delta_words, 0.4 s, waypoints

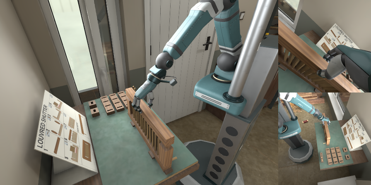R 2 435 546, 1 100 -1, -91 0 -41, 32, tips 15 22 124, 22 69 126, 4 69 125. Base. Camera 649, -3 53 85, 100 5 0

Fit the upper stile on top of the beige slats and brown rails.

R down 8 tipaway 0 close 15t504535487i499477492m500488496 B499500500
